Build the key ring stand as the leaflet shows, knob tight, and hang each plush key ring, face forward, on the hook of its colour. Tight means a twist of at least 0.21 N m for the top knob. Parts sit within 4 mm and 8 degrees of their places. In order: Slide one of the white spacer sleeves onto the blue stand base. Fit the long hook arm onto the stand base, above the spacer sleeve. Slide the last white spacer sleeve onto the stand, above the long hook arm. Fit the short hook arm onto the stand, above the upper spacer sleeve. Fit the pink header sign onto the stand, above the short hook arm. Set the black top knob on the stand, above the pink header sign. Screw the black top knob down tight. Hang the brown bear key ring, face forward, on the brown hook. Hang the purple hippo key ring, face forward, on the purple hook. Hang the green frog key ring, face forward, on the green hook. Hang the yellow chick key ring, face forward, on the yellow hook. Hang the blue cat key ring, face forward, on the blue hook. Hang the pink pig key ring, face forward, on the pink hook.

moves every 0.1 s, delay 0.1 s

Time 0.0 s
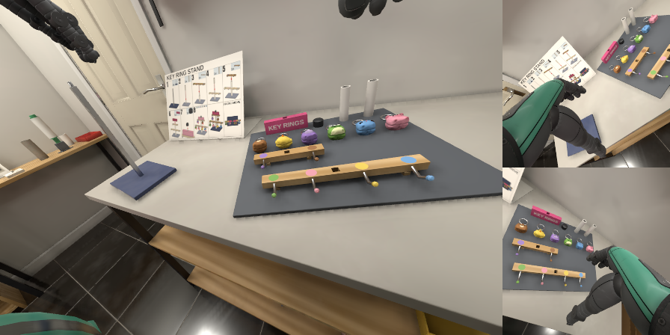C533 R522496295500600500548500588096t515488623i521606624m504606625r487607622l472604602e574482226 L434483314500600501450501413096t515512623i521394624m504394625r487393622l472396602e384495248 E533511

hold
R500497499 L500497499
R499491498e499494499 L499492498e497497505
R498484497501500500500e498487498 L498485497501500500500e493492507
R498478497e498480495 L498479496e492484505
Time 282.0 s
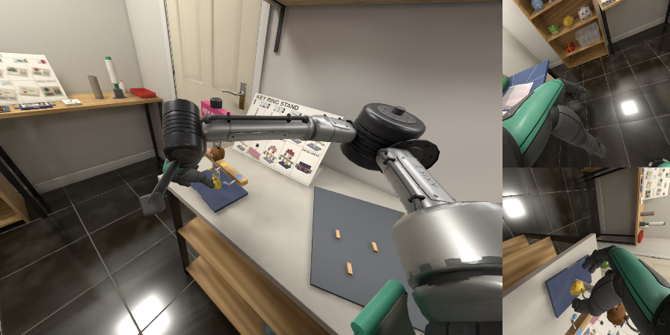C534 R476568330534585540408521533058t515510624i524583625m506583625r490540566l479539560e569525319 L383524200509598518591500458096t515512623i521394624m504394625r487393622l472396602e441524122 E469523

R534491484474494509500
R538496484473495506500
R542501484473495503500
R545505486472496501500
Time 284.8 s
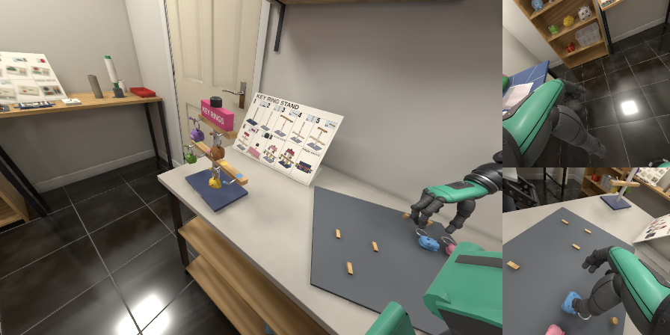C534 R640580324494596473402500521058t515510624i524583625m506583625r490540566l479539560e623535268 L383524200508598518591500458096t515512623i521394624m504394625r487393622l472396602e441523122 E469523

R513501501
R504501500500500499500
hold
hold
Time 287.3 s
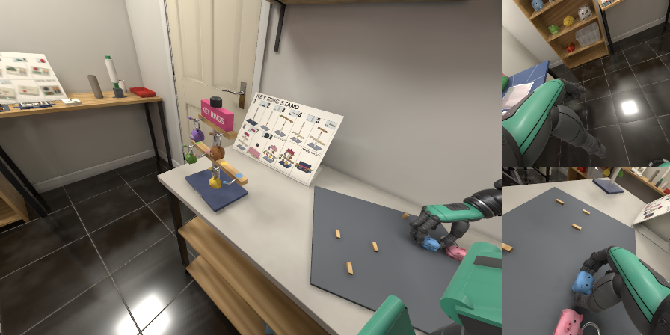C534 R643594322492597476405500532035t515521624i524571625m507570625r490540563l479539557e624538263 L383524200508598518591500458096t515512623i521394624m504394625r487393622l472396602e441523122 E469523

R475477508498498499500t500507499l500500498
R460481512498497499500r500500497l500500498
R448486516498496499500t500506499l501501498
R443488518497496499500
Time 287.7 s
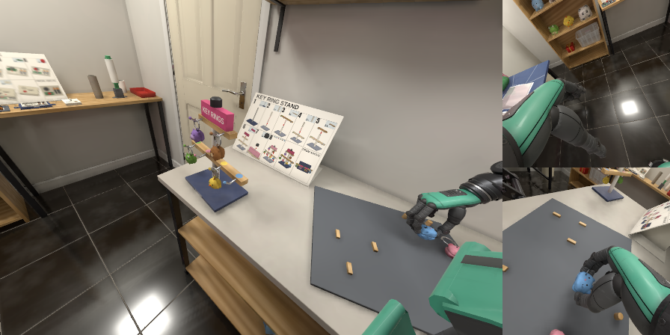C534 R630585326495596473404503529033t515522624i523570625m507569625r490540560l479539555e624535260 L383524200508598518591500458096t515512623i521394624m504394625r487393622l472396602e441523122 E469523

R442489518497496499500t500506499i500496500r500501498l500501498
R442489518498496498500
R441489518498495498500
R441489518497495499500t500507499i500496499m500496499r499502499l500501499
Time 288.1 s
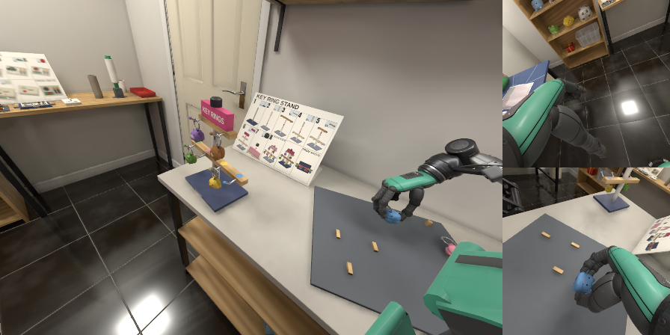C534 R605580333500595470403507522032t515522624i524570626m507569625r490541558l479540553e623534265 L383524200508598518591500458096t515512623i521394624m504394625r487393622l472396602e441523122 E469523

R442489518497496499500
R442489517498496499500
R442488515499496498500
R442487514500497498500
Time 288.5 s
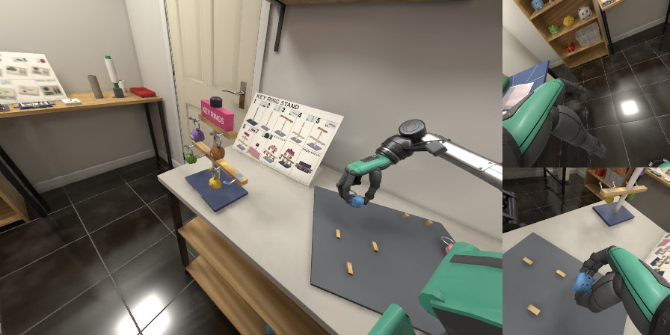C534 R580575340505594466402510515031t514523624i524569625m507568625r490542557l478541552e620534277 L383524200508598518591500458096t515512623i521394624m504394625r487393622l472396602e441523122 E469523

R441486512501498497500
R441484509503498497500
R441483506505499497500
R442480500507501496500
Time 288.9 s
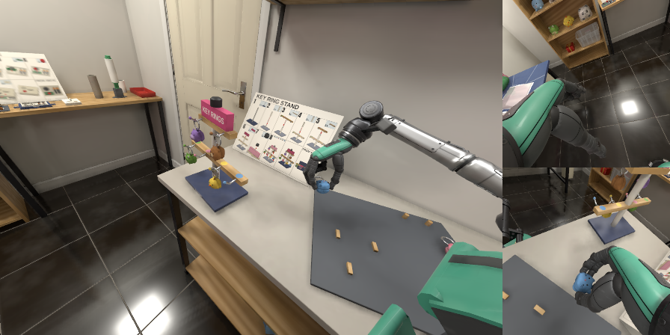C534 R554569345511594468402515512031t514523624i524569625m507568625r490542557l478541552e613535290 L383524200508598518591500458096t515512623i521394624m504394625r487393622l472396602e441523122 E469523

R444477493510503495500
R446475485514505493500
R449473476518507492500
R449475472521509491500e484491519
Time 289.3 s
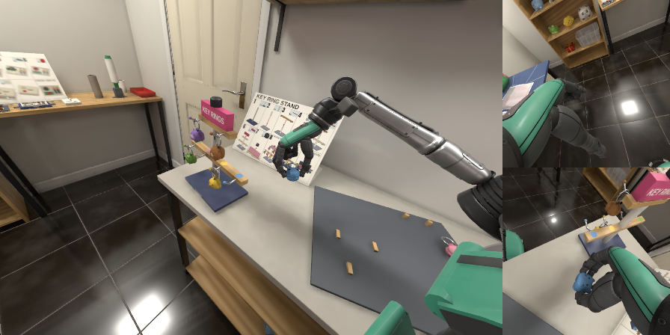C534 R530559341519597484404522520030t514523624i524569625m507568625r490542557l478541552e607534298 L383524200508598518591500458096t515512623i521394624m504394625r487393622l472396602e441523122 E469523

R447480472521510489500e471487528
R444486476520510488500e452484538
R440492481518510487500e436482542
R438499485516510486500e421479538
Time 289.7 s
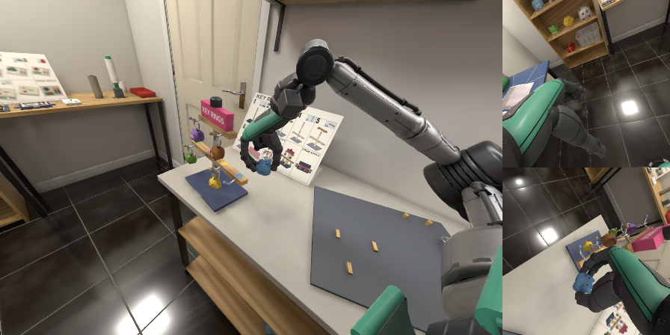C534 R507551331535593511413528541030t514523624i524569625m507568625r490542557l478541552e587527313 L383524200508598518591500458096t515512623i521394624m504394625r487393622l472396602e441523122 E469523

R438505488516511485500e416473527
R444512491518510486500e421467512
R455521494521509488500e431468499
R472530499524507491500e447473493
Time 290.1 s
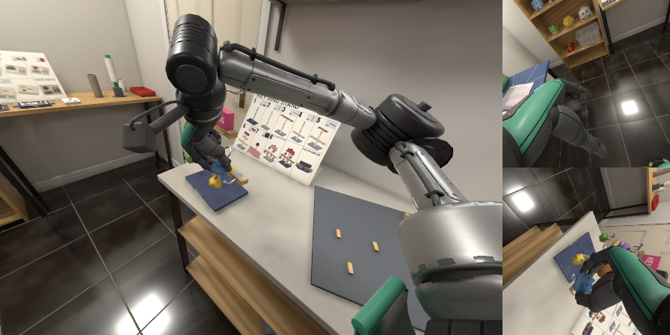C534 R483554326556578526427531561030t514523624i524569625m507568625r490542557l478541552e553514319 L383524200508598518591500458096t515512623i521394624m504394625r487393622l472396602e441523122 E469523

R491540504526504493500t501507499i499496500m499497500e463482492
R506542507524501496500e476486492
R515539508521499498500e485490494
R516532507517499500500e489496497
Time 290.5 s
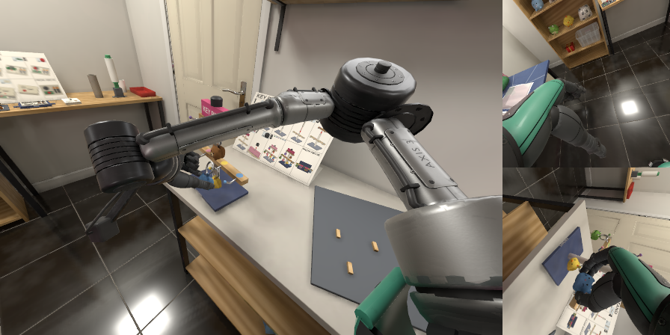C534 R481570329564559549433512573030t515523624i523569626m506568625r490542557l478541552e541508315 L383524200508598518591500458096t515512623i521394624m504394625r487393622l472396602e441523122 E469523

R513524504513499500500
R508514503508499500500
R504507501
hold
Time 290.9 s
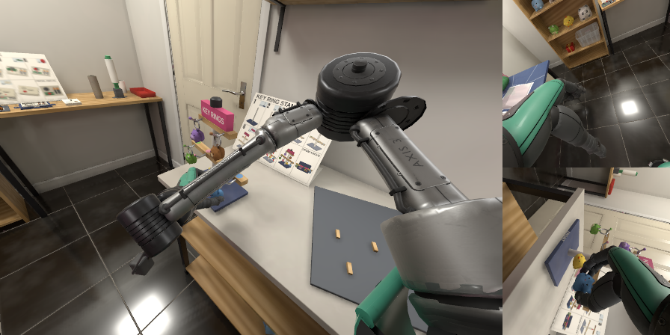C534 R485578332563550559432500573030t515524624i523569626m506568625r490542557l478541552e538509316 L383524200508598518591500458096t515512623i521394624m504394625r487393622l472396602e441523122 E469523

hold
hold
R500501501502500497500
R501502501504500494500
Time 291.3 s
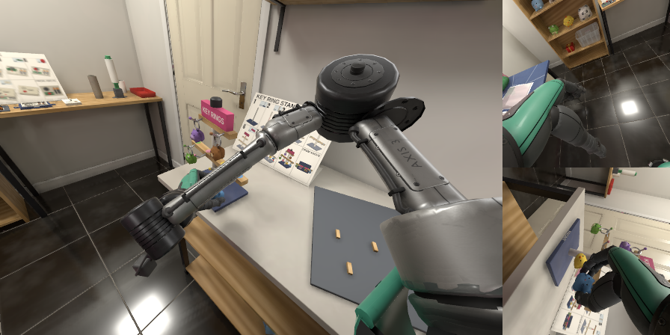C534 R485579331564550559432500573030t515524624i523568626m506568625r490542557l478541552e538509316 L383524200508598518591500458096t515512623i521394624m504394625r487393622l472396602e441523122 E469523

R501503501506500493500
R502503502506500493500
R505503504504500495500
R508504507502500497500
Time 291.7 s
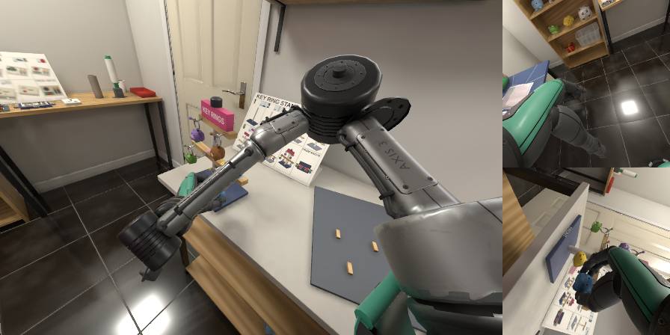C534 R487580333568537563432501573029t515524624i523568626m506568625r490542557l478541552e533510315 L383524200508598518591500458096t515512623i521394624m504394625r487393622l472396602e441523122 E469523

R509506507
R508507507
R506508506
R505509504
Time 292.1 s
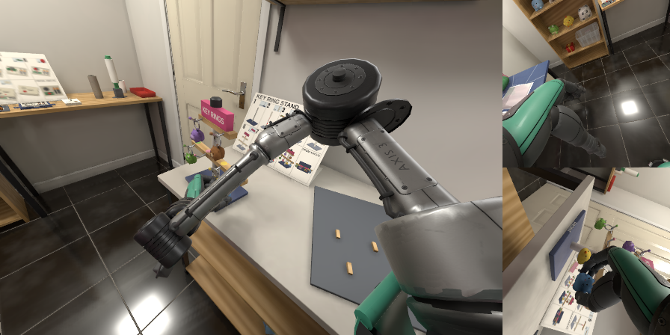C534 R490583336569536563432501573029t515524624i523568626m506568625r490542557l478541552e535512316 L383524200508598518591500458096t515512623i521394624m504394625r487393622l472396602e441523122 E469523

R505509504
R505508504
R503505502
R501503501500500500500
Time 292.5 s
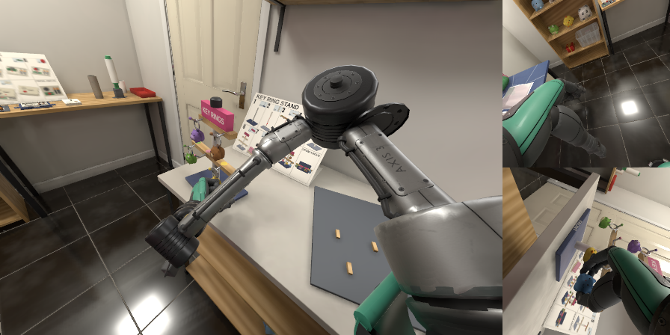C534 R492586337569536563432501573029t513524624i523568626m506568625r490542557l478541552e536513317 L383524200508598518591500458096t515512623i521394624m504394625r487393622l472396602e441524122 E469523

hold
hold
R501502500t502504499i500498499
Rt501501500i500499500m500499500
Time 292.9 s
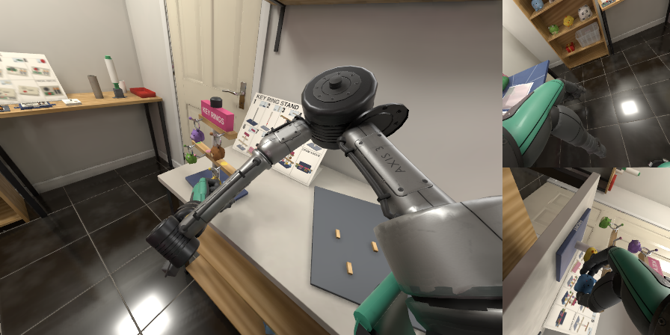C534 R492586338569536563432501573030t512523624i523567626m506568626r490542557l478541552e536513317 L383524200508598518591500458096t515512623i521394624m504394625r487393622l472396602e441523122 E469523

Rt500499500i500501500m500501500
Ri500502500
Rt501499500i500503500m500502500
Rt501498500i500503500m500502500
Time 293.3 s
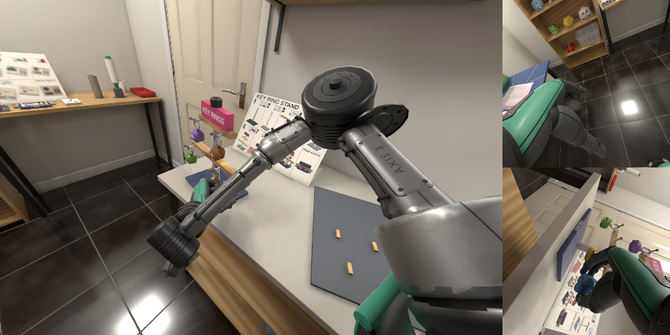C534 R492586337569536563432501573034t512521624i523570626m505570626r490542557l478541552e536513317 L383524200508598518591500458096t515512623i521394624m504394625r487393622l472396602e441523122 E469523

Rt501495500i500507500m500507500r500499501l500499501
Rt502489500i500511500m500511499r500500502l501498503
Ri500511500m501511499r500498506l501498503
Rl501499505
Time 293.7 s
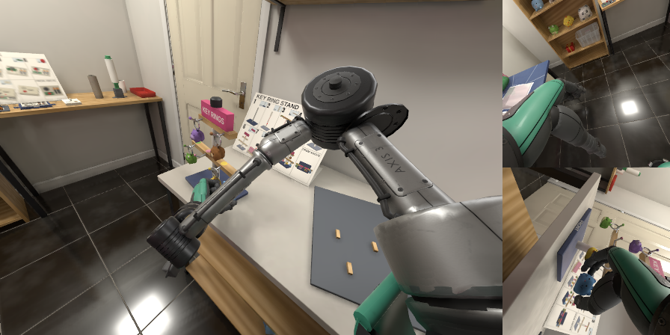C534 R492586337569536563432501573053t514512624i523580626m506580625r490541560l479540554e536513317 L383524200508598518591500458096t515512623i521394624m504394625r487393622l472396602e441523122 E469523

Rt501498500r500500504
Rr500500502l500500503
R499499499r500500502l500500502e496497498
R492496493r500500502l500500502
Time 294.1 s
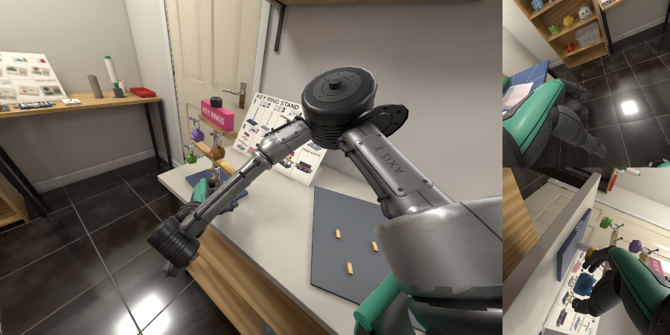C534 R492586337569536563432501573058t515510624i523583626m506583625r490541564l478539558e535513316 L383524200508598518591500458096t515512623i521394624m504394625r487393622l472396602e441523122 E469523

R485491486r500500502
R483485483500499499500
R485478484499497498500
R493463487496495497500
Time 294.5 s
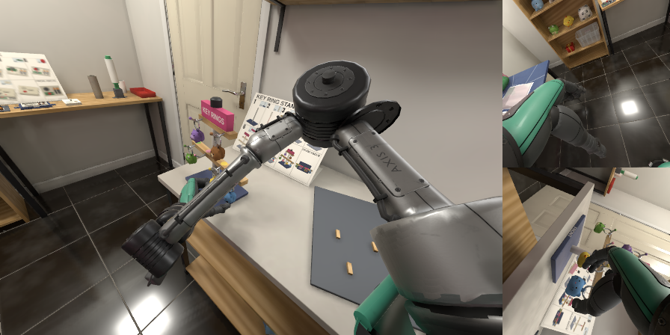C534 R485580331568535564431502572058t515510624i523583626m506583625r490541566l478539560e531511314 L383524200508598518591500458096t515512623i521394624m504394625r487393622l472396602e441523122 E469523

R501450491494492495500e527467492
R506442493493491495500e538465490
R507440494492490495500e543470488
R509440497491490497500
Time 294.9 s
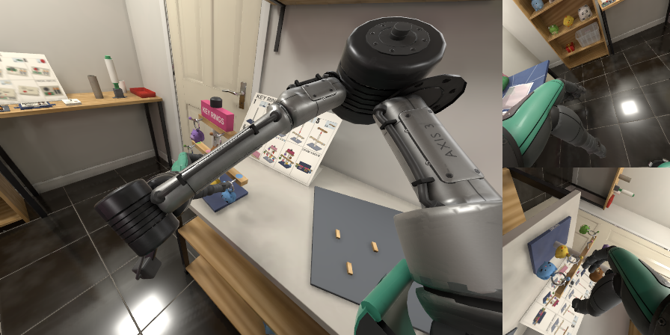C534 R486556328562537569422514561058t515510624i523583626m506583625r490541566l478539560e546497311 L383524200509598518591500458096t515512623i521394624m504394625r487393622l472396602e441523122 E469523

R511441501489491501500
R516449509485494509500
R521459517483496516500
R525472523484499520500e561524494
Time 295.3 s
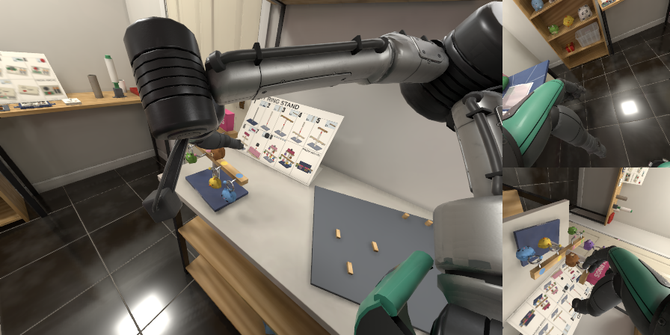C534 R493535331548558565414516549058t515510624i523583626m506583625r490541566l478539560e573498308 L383524200509598518591500458096t515512623i521394624m504394625r487393622l472396602e441523122 E469523

R528484525485500522500e557531491
R536491527487500523500e560542486
R546494529490499523500
R554497528494499520500
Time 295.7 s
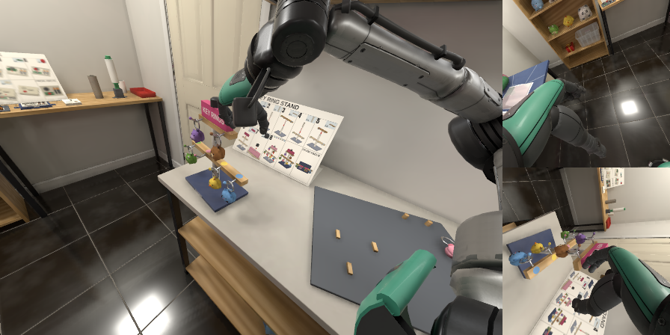C534 R504531341528580553412499547058t515510624i523583626m506583625r490541566l478539560e592509305 L383524200509598518591500458096t515512623i521394624m504394625r487393622l472396602e441524122 E469523

R558502524497498516500
R559505519500498512500
R560506514501498508500
R561507510502498504500
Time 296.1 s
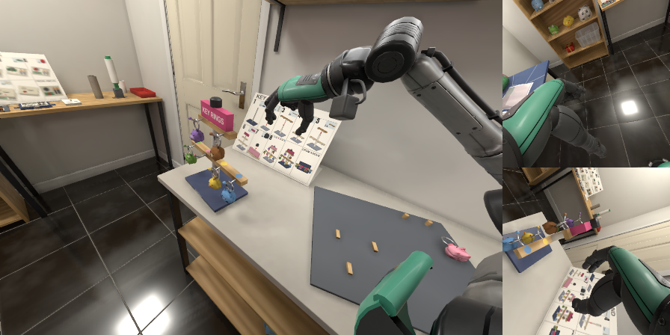C534 R531532351506586551412480544058t515510624i523583626m506583625r490541566l478539560e615539286 L383524200509598518591500458096t515512623i521394624m504394625r487393622l472396602e441524122 E469523

R561507507502498502500
R560509503501498499500e508534469
R560510499501498497500
R559510496500498496500
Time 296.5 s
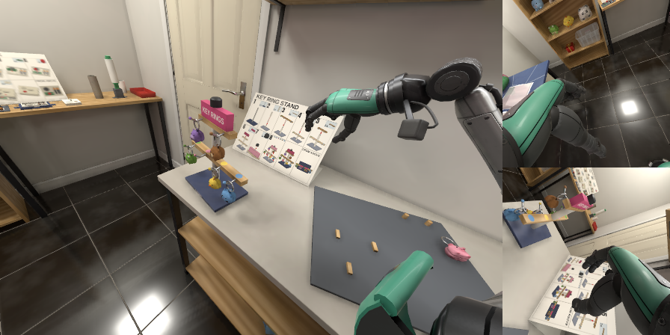C534 R558536353503585553411478540058t515510624i523583626m506583625r490541566l478539560e620554271 L383524200508598518591500458096t515512623i521394624m504394625r487393622l472396602e441523122 E469523

R559510493499499495500
R558511490498499494500e499516482
R557511488497499493500e498514486
R556511486495499493500e499509488
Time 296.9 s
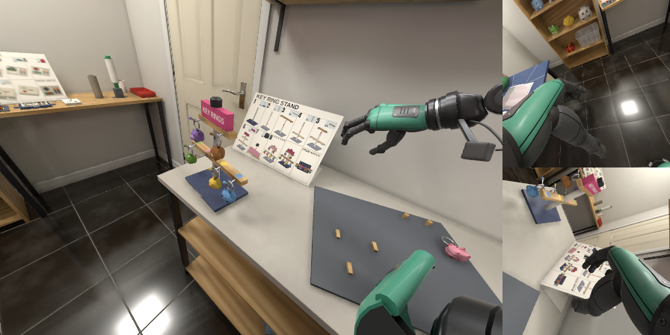C534 R584541349509585552409486538058t515510624i523583626m506583625r490541566l478539560e620561262 L383524200508598518591500458096t515512623i521394624m504394625r487393622l472396602e441523122 E469523

R555512483494500492500e502501485
R554514481494500492500e504497480
R554516480494499493500
R553519479493498495500
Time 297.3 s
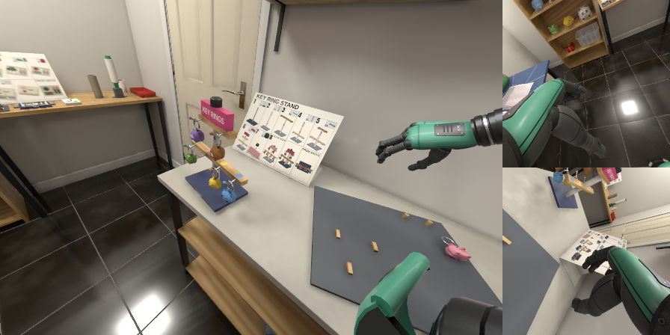C534 R608547341517588545407498538058t515510624i523583626m506583625r490541566l478539560e621562254 L383524200508598518591500458096t515512623i521394624m504394625r487393622l472396602e441523122 E469523

R551523478493498497500
R549525477494497498500e501498481
R548527476494497499500e502494480
R547528475493496501500e503488481
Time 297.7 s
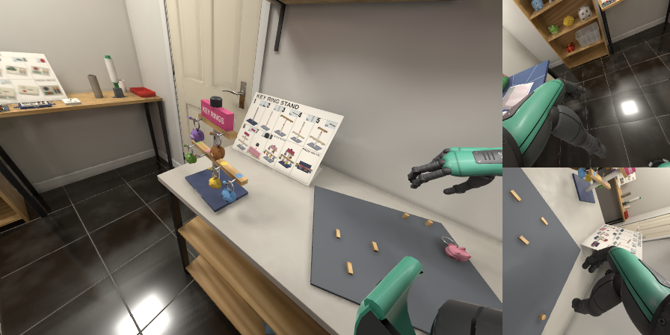C534 R630558330517591538406504534058t515510624i523583626m506583625r490541566l478539560e621561246 L383524200508598518591500458096t515512623i521394624m504394625r487393622l472396602e441523122 E469523

R546529474493496502500e503487485
R545531474494496502500e504483487
R543532475494496502500e504483492
R538528478495496503500e505480496
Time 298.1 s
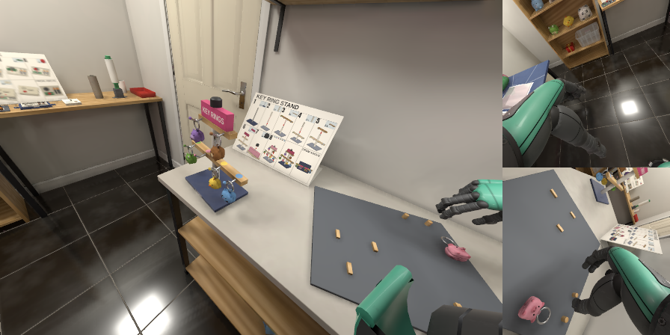C534 R647570321512594531404503528058t515510624i523583626m506583625r490541566l478539560e622557241 L383524200508598518591500458096t515512623i521394624m504394625r487393622l472396602e441524122 E469523

R532525481496496503500e505479502
R523518486496497501500e504481503
R515512490497498500500e503489505
R508505495499499500500
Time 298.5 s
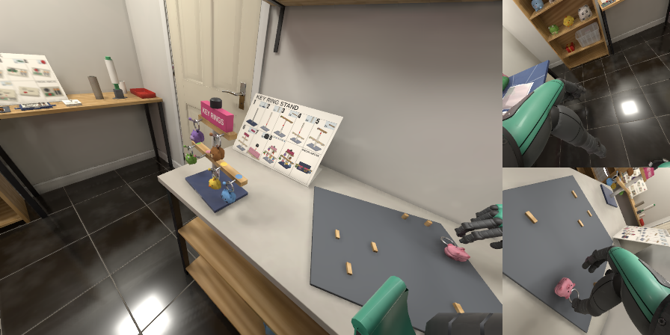C534 R659580313506597525402501522058t515510624i523583626m506583625r490541566l478539560e624547242 L383524200508598518591500458096t515512623i521394624m504394625r487393622l472396602e441523122 E469523

R502501499
R500500500
hold
R500501501500501500500
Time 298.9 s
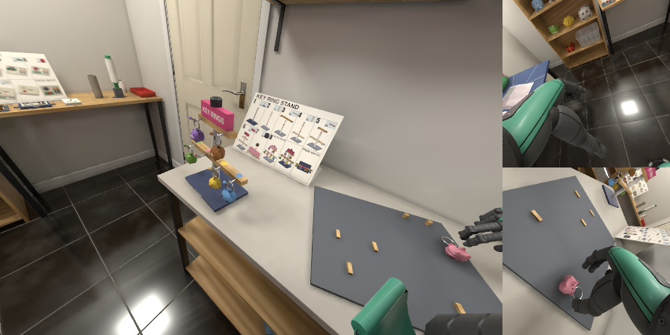C534 R660580312506597525402500522058t515510624i523583626m506583625r490541566l478539560e624547242 L383524200508598518591500458096t515512623i521394624m504394625r487393622l472396602e441523122 E469523

R498510504500505500500
R496521506500509500500
R496526507500509500500
R498527506500506501500
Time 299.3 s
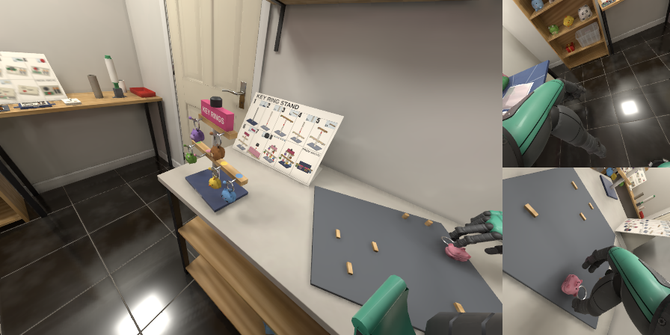C534 R659588315509597524405501532058t515510624i523583626m506583625r490541566l478539560e623551240 L383524200508598518591500458096t515512623i521394624m504394625r487393622l472396602e441523122 E469523

R499523505500503500500
R500518503
R500510501
hold
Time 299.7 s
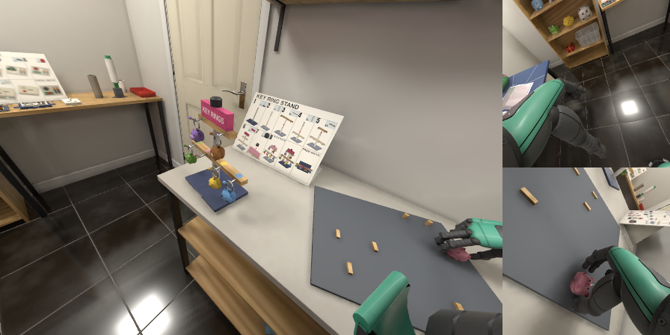C534 R659596316509597524406501534058t515510624i523583626m506583625r490541566l478539560e622554240 L383524200508598518591500458096t515512623i521394624m504394625r487393622l472396602e441523122 E469523

hold
hold
Rt500506500i500495500m500495500
Rt500512500i500489500m500489500
Rt500512500i500489500m500488500
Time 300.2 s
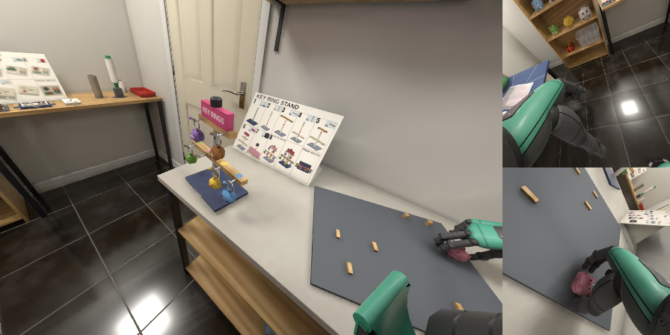C534 R659596316509597524406501534053t515513624i523581626m506581625r490541566l478539560e622554240 L383524200508598518591500458096t515512623i521394624m504394625r487393622l472396602e441523122 E469523

Rt500511500i500488500m500488500
Rt500499500i500499500m500496500
Rt501503499i500498499m500500499r500500499l501500499
Rt501507499i500498499m500500499r500500497l501500497
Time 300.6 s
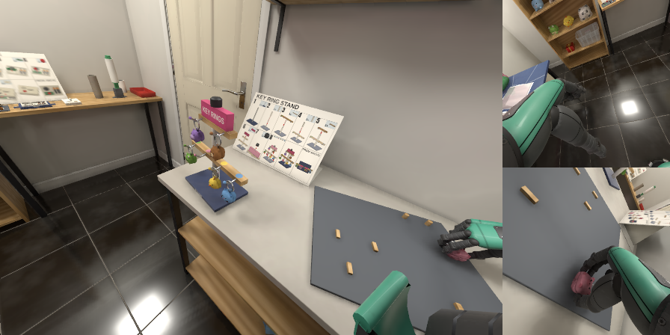C534 R659596316509597524406501534039t515518625i524572626m507572625r490541566l479539559e623554240 L383524200508598518591500458096t515512623i521394624m504394625r487393622l472396602e441523122 E469523

Rm500500499
R500493500t500508499i500495500m500497500r500500497
R499481500i499495499m500496499r500500497l500500498
R491473505500499499500i499494499l500500498
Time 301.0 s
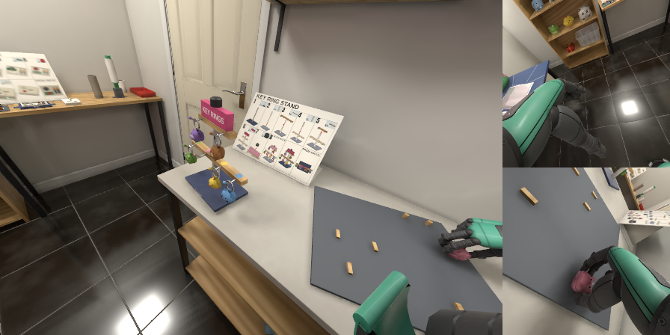C534 R659592316509597524406500534036t515521624i524572626m507572625r490540562l479539556e623553240 L383524200508598518591500458096t515512623i521394624m504394625r487393622l472396602e441523122 E469523

R478472512498498497500t501507499m500496499r500500497l501501498
R464474519496496495500r500500497l501501498
R454476524494495493500
R449477526494494492500r500501498l500501498
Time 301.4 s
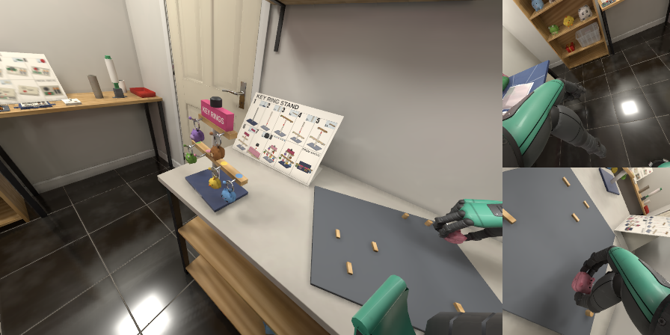C534 R645581323515597519405509529034t515522624i523571625m507571625r490540559l479540554e623549239 L383524200508598518591500458096t515512623i521394624m504394625r487393622l472396602e441523122 E469523

R447478527494494492500
R447478527494494492500
R447478527495494493500
R446478525496494493500t501507499r500501499
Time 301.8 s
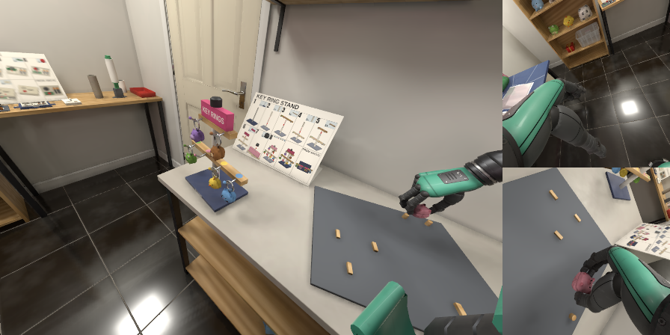C534 R625573333525596513405522520033t515522624i523570625m507570625r490541558l479541552e625544245 L383524200508598518591500458096t515512623i521394624m504394625r487393622l472396602e441523122 E469523

R445478522497495493500e499492534
R444479517498495493500e498492532
R443479514500495494500e496492532
R442479509502496495500e495493529
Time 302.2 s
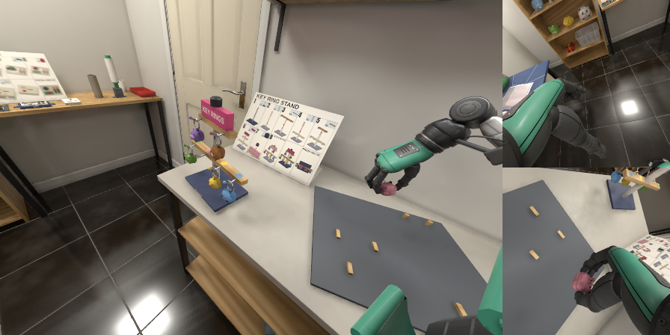C534 R598562342536593512407534511032t515523624i523570625m507570625r490542557l479541552e624539262 L383524200508598518591500458096t515512623i521394624m504394625r487393622l472396602e441524122 E469523

R441482505504496495500
R441481502506496495500
R441482497507497496500
R441483493508497497500t500506499i500495499m499497500
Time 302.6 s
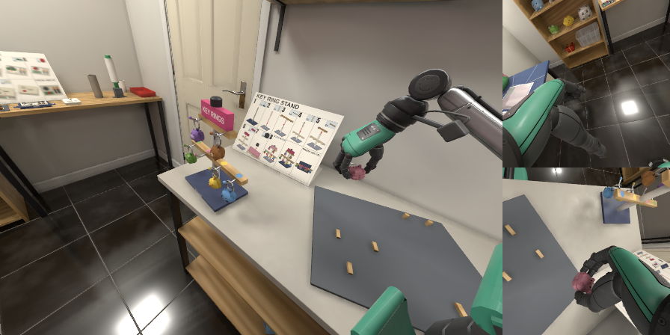C534 R572554343542588522409541509032t515523624i523570625m507570625r490542557l479541552e621536274 L383524200508598518591500458096t515512623i521394624m504394625r487393622l472396602e441523122 E469523

R441484490510497497500
R442485487511498498500
R442485484512498498500
R442486482513498499500
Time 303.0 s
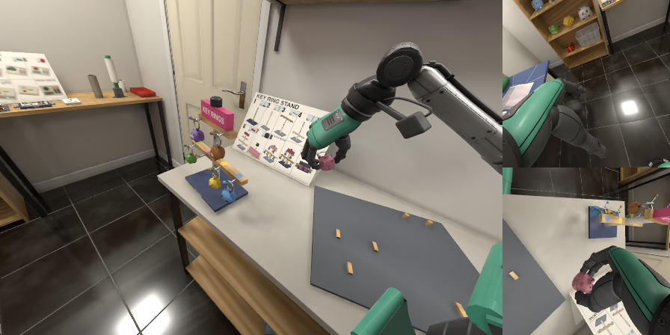C534 R550548339544583535410543512031t515523624i524570625m506570625r490542557l479541552e617534284 L383524200508598518591500458096t515512623i521394624m504394625r487393622l472396602e441523122 E469523

R442488482514498499500
R442490482515498498500e464488542
R441491483515498498500e454483543
R440493485516499498500e444481541
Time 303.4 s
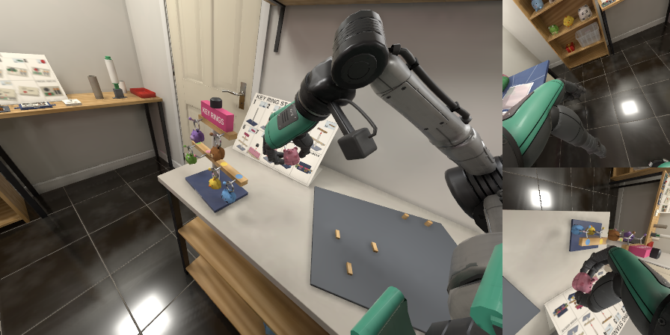C534 R521542331545570555411541520031t515523624i524569625m506569625r490542557l479541552e598529306 L382525200508598518591500458096t515512623i521394624m504394625r487393622l472396602e441524122 E469523

R439497487517500497500e435481538
R438499490518500496500e430474529
R437503493518500495500e430460514
R438508498520501494500e429452501
